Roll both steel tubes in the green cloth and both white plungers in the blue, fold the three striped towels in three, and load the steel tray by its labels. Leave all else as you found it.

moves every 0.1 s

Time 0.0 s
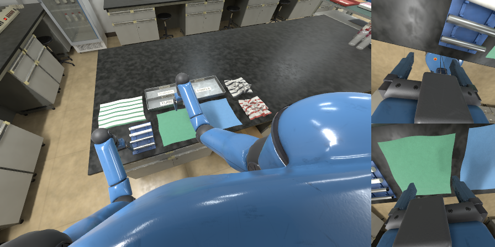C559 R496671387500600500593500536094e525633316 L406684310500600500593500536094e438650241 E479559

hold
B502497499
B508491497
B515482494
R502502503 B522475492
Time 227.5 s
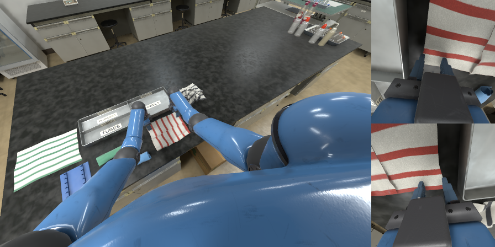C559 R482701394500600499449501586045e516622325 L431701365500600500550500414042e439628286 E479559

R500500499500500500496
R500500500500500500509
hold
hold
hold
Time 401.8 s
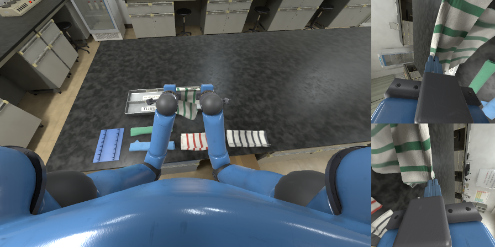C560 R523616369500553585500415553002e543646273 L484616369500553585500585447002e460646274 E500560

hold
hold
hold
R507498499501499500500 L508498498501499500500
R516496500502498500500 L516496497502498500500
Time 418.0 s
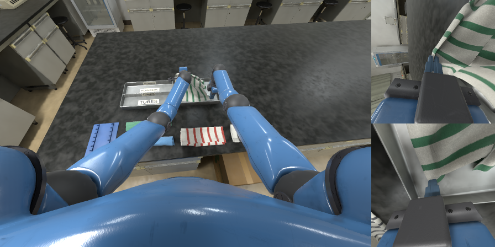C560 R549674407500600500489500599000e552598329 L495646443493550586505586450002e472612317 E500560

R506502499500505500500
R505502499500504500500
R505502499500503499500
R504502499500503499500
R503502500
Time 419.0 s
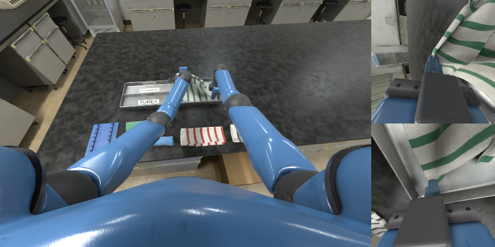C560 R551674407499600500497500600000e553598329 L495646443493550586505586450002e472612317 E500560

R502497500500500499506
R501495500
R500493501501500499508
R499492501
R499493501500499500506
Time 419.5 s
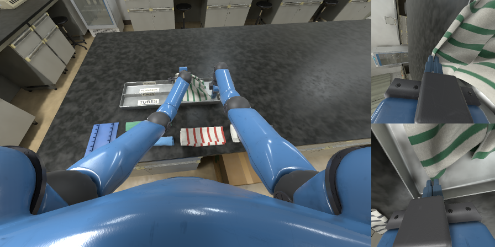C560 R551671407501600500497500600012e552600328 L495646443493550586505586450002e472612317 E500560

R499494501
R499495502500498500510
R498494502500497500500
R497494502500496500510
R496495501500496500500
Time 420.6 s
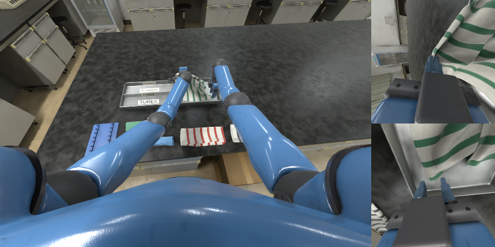C560 R549668409501600500487500599038e551597330 L495646443493550586505586450002e472612317 E500560

hold
R500499500500499500500 L500500500500500500490
R498501500501494500500 L500505499499500500500
R496503500501489500500 L500510499497500500500
R494504499501487500500 L500513499495500500500
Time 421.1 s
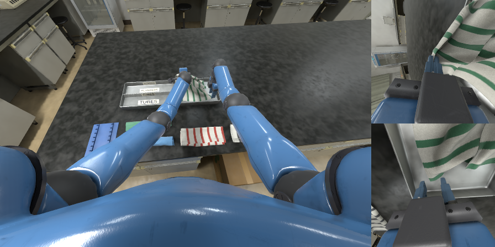C560 R548668409500600501478499598038e551597329 L495649442493552585505585448002e472611318 E500560

R494504499501487500500 L500515499495500500500
R496505499501489500500 L500516499495500499500
R497505499501492500500 L500515499495500499500
R498505499 L500515498495500500500
R499506500500499500500 L500514497496500500500
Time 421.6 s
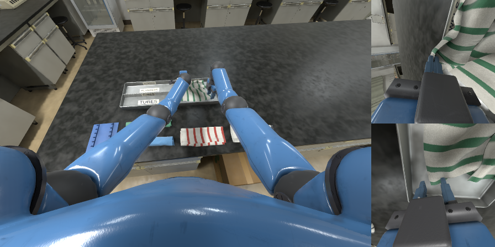C560 R546671408500600502462498592038e550600328 L495657442493560580505580440002e473604322 E500560

R500506500 L500514497497500499500
R500505500 L500513497497500499500
R500505500 L501511497497500500500
R500504500 L501507496497500500500e504474511
L501503497e502484506
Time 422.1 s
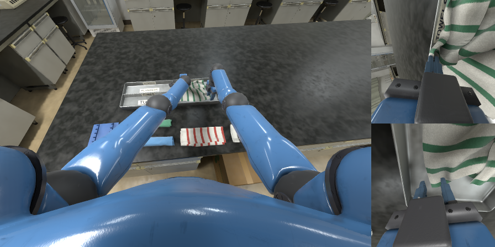C560 R546674409500600502462498592038e550597329 L496664440494564577506577436002e474595326 E500560

Le500494502
hold
hold
hold
R500501499
hold
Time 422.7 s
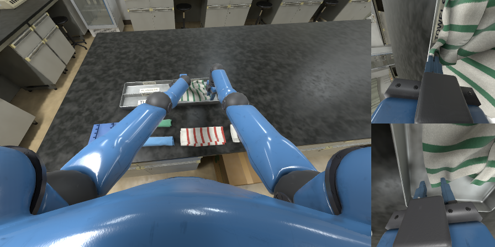C560 R546674409500600502462498592038e550597329 L496664440494565576506576436002e475593327 E500560

R500501500
R500502500
hold
hold
hold
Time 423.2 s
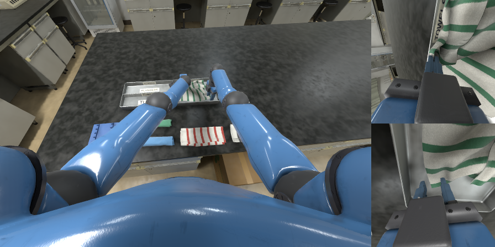C560 R546674409500600503462498592038e550596330 L496664440494564576506576436002e475593327 E500560

R500501499500500500495
R501501498
R501502498500500500489
R501502497
R502502496499500500483
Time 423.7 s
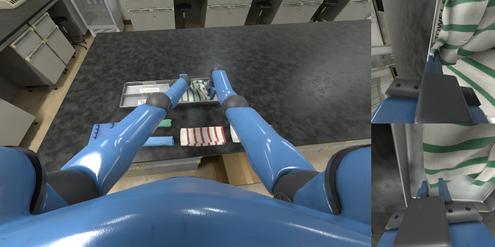C560 R547674408500600503462497592023e550599328 L496664440494565576506576436002e475594327 E500560

R502502495 L500500500
R502502495499500500494
R502502495
R502502496500500500494
R502502496
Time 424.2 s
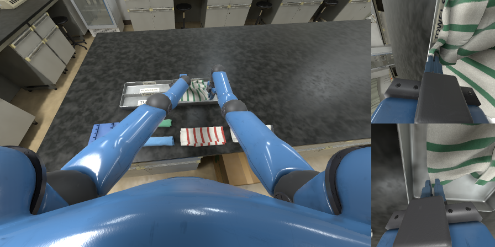C560 R547674407499600503461497592012e551604326 L496664440494565576506576436002e475594326 E500560

R502502496499500500496
R502503496 L500500500
R502503496
R502502496500500499495
R502503496
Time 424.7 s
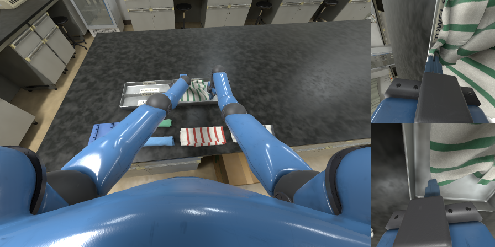C560 R548674406500600503461497592000e551607324 L496664440494565576506576436002e475594326 E500560

hold
R501502497499500500500
hold
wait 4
L500499500500500500510
L500499501500500500508e499502498
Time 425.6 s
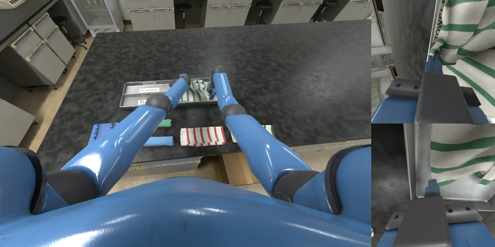C560 R548674405500600503461497592000e551607324 L496664440494565576506576436002e475594326 E500560

Le499504498
L499499500500500500513
L500498500
L500497501500500500510e499502499
L501497501e499502500
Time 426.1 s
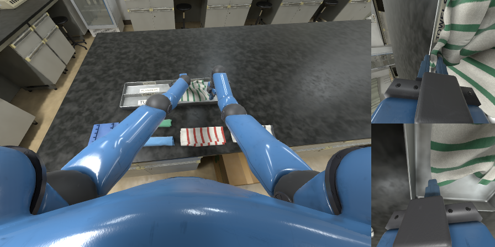C560 R548674405500600503461497592000e551607324 L495663441494564576506576436020e474595326 E500560

L500495502500500500504e500501500
L500492500499500500500e498514494
L500490495497500500503e496528487
L501487488494500500500e495530485
L501485484492500499503
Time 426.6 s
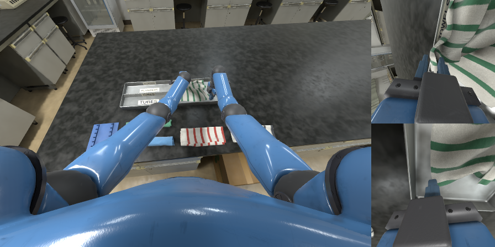C560 R548675405500600503461497592000e551607324 L495659439494568573506573432027e473605322 E500560

L501486483491500499500
L500490482490500499500
L500495481488500499500
L499499480487500499505
L498500479485500499500
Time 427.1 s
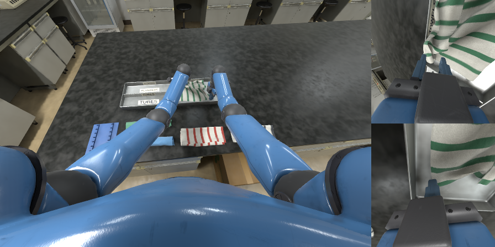C560 R548675405500600503461497592000e551607324 L496654428496582558507558419035e472609319 E500560

L497501477484500499500
L497500477483500499500
L496501476483500499503
L497501479485500499500
L498501481487500499500
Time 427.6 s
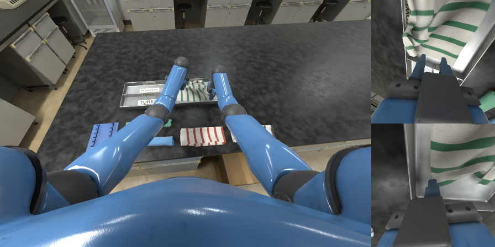C560 R548675405500600503461497592000e551607324 L494655416497595531508531405038e471605322 E500560

L499503483488500499500
L499506486490500499500
L499510487491500499500
L499515487491499499500
L499516489492499499500
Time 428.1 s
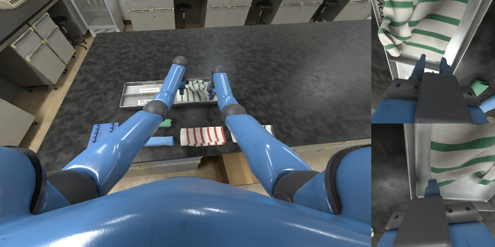C560 R548675405500600503461497592000e551607324 L493660408499599512508512401038e470601324 E500560

L499515491493500500500
L500514493495500500500
L500511495497500499500
L500506497
L500502499
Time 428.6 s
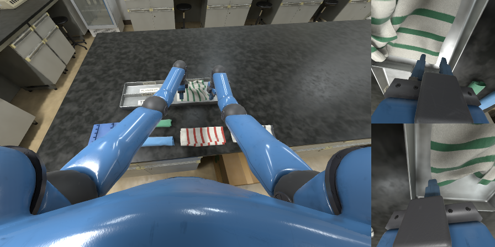C560 R548675405500600503461497592000e551607324 L493666404500600504509503400038e470598326 E500560

hold
hold
R501500499500501500500 L498501500
R501498499500502500510 L496503499500501501500
R500495499500502501507 L495504499
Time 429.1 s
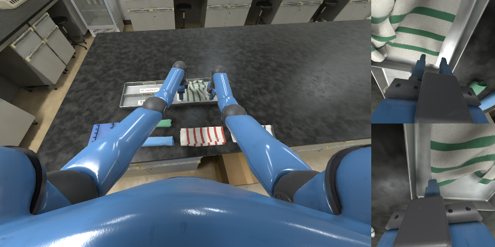C560 R548674405500600503463497593000e551608324 L492667404500600503508503400038e470599326 E500560

R499493500501502501509 L496504499501501500500
R500494500 L496504499
R500496500500501500513 L497504498
R499497501 L498502499
R499497502500500500520 L498502499
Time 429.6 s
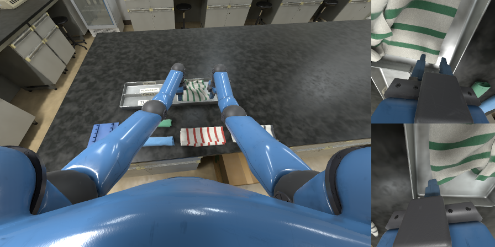C560 R548672405499600504465496594000e551609323 L490669403500600504507504400038e468602324 E500560

R499498502 L499502500
R499498502500500500527 L499502500
R498498503 L499501499
R498498503500500500509 L499501499
R499498503 L499502500
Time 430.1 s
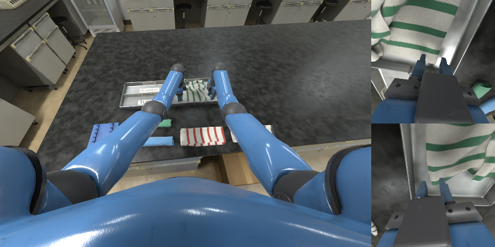C560 R547671407499600504465496593034e551606325 L490670403500600504507504400038e468602324 E500560

R499499503500500500504 L499501500
R499499503 L499500499
hold
hold
R500500500 L500500500
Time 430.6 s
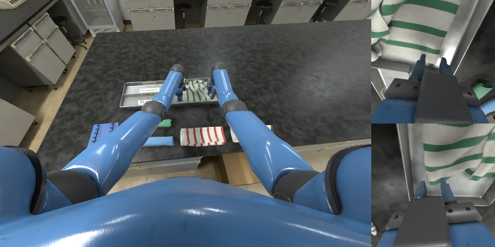C560 R546671408499600504465496593038e551603326 L489671403500600504507504400038e468603324 E500560

hold
hold
hold
R500501500 L500501500
R499503500 L500503500
R499504500 L500504500
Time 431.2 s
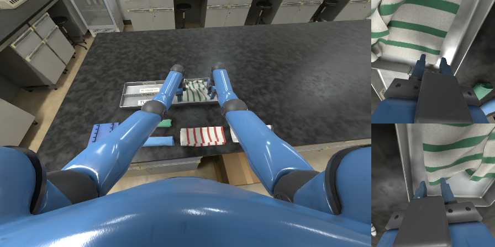C560 R546671408499600504465496593038e550603327 L489671403500600504507504400038e468602325 E500560

R499505500 L500504500
R499504500 L500505500
R499504500 L500505500
R500504500 L500504500
R500503500 L500502500
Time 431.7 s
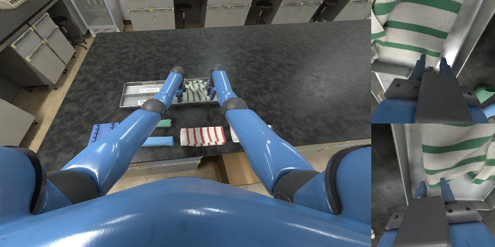C560 R546674408499600504465496593038e550601327 L489674404500600504507504400038e468601325 E500560

L500501500
hold
hold
hold
R500500500
hold
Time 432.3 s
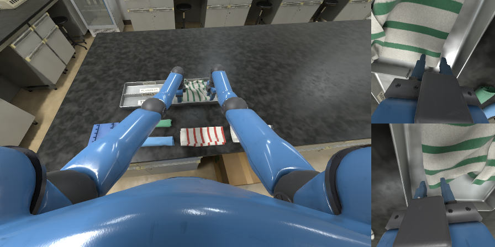C560 R546675408499600504465496593038e550601328 L489674404500600504507504400038e468600326 E500560

R500501500 L500501500
hold
hold
L500500500
R500502500
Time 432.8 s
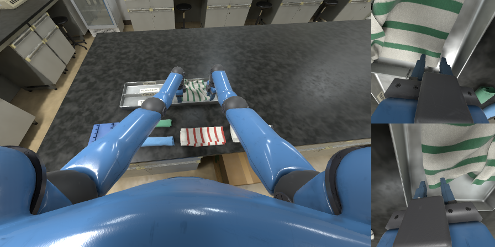C560 R546675408499600504465496593038e550600328 L489675404500600504507504400038e468600326 E500560

R500502500500500500496 L500500500501501500495
R499501500 L500500501
R499501501501500501491 L500501502501500500490
R499501503
R499501503501500500495 L500501503501500500485
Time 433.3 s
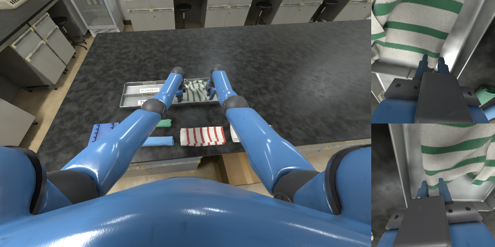C560 R546675409498600504465495593024e550600329 L489675404500600506507506400024e468601326 E500560

R499501503502500500500 L500501503501500500500
R499502503502500501495 L499501503501500500495
R499501503 L499501503502500500500
R499501503502500501495 L500501503502500500495
R499501503 L500501503
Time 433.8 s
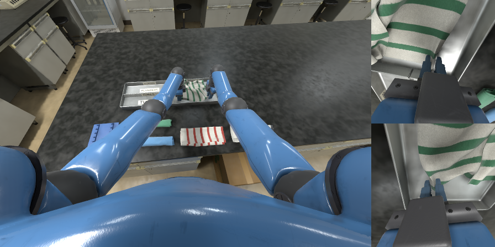C560 R545675410497600507465492593015e550601328 L489675406500600508507508401015e468601325 E500560

R500501503502500500495 L500501504502500500495
R499501503502500501500 L500502503502500500500
R499501503502500501497 L500502502502500500497
R499501503 L500501503502500500500
R499500503502500500495 L500501503502500500495
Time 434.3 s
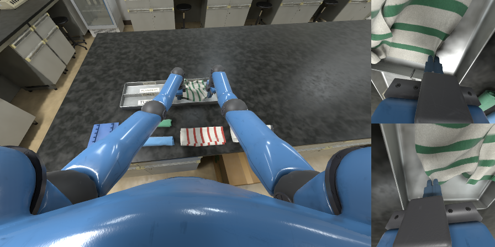C560 R545675411496599510465489593003e550603327 L489675407499599512507512401003e468603325 E500560

R499501503502500501500 L500501503502500500500
R499501502502500501500 L500501502502500500500
L500501502
hold
hold
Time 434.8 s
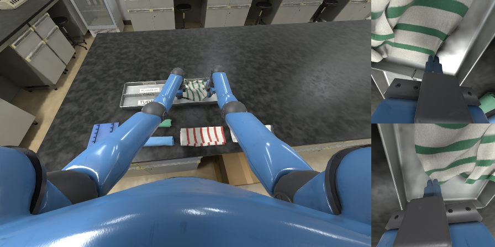C560 R544675412495599512465487593003e550605326 L489675408499599514507514401003e468604324 E500560

hold
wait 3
R500492502502503501500 L500492501502500500500
R501483502504506502500 L500483501505499500500
R502477501506508502500 L500476500507499501500
R502472501508508502500 L500472499508499501500
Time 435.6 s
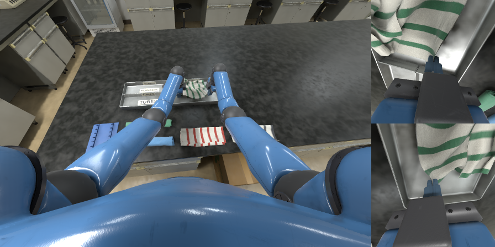C560 R545668412494598518472481594003e551611321 L489668408499598520508520402003e467611319 E500560

R502470501510507502500 L500470500509500501500
R502470501511507502500 L500470501511500501500
R501469502512507503500 L500468502513500501500
R500466503514506503500 L499466503515500502500
R500464503516506502500 L500464503516500502500
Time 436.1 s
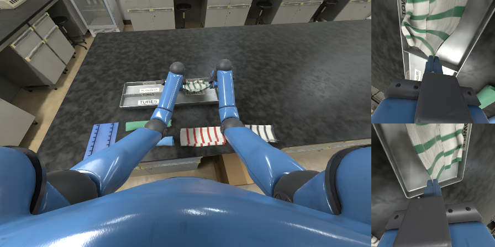C560 R545651413494591540486459590003e552621313 L489651409497591541507541409003e467621311 E500560

R501463503517505502500 L501463503517500501500
R501462503517504502500 L500462503517500501500
R501462503517503502500 L499462503517500502500
R500461504517502502500 L500462504516500502500
R500460506516501502500 L500461505516500501500
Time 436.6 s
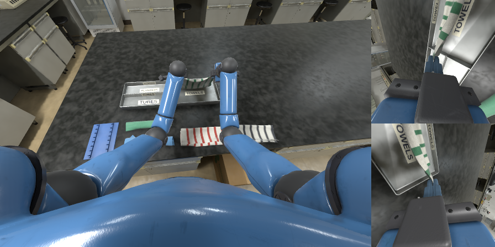C560 R546630415495574567494432573003e552628307 L489630410495574567506567426003e468626306 E500560

R500459507516500502500 L500459507517500501500
R501458508517500501500 L500457509517499502500
R501459509516500501500 L500457510516499502500
R500460510515500501500 L500459509515500501500
R499462509513500501500 L499463508513500501500
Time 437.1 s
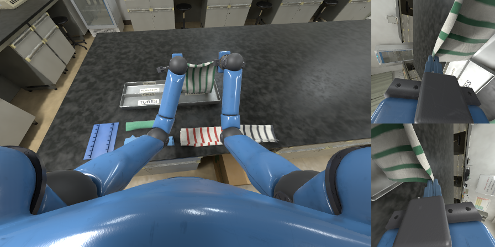C560 R546608420493551586496414551003e552628307 L489608415493550586504586450003e469626305 E500560

R499465508511500501500 L499466508511500501500
R499468507509500501500 L499468507509500501500
R500469506508500501500 L500469506508500501500
R500471506507500501500 L500471506507500500500
R500474505506500500500 L500474505506500500500
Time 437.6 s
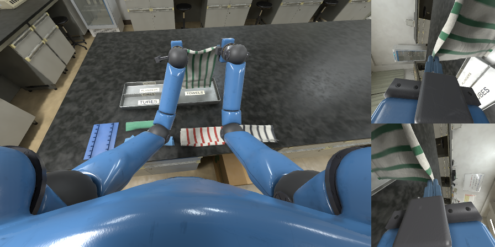C560 R546590424492536593498407536003e552624311 L489590419492535593503594465003e471622308 E500560

R499480504505500500500 L499480504505500501500
R499485503 L499486503
R500492501502500500500 L499492502
R500497500 L500497500501500500500
hold
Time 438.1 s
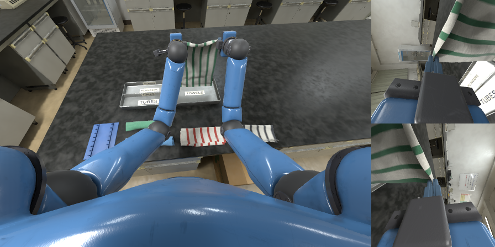C560 R546584425492531595497405531003e552622313 L488584420492531595502595469003e471620310 E500560

hold
hold
hold
hold
L500499500
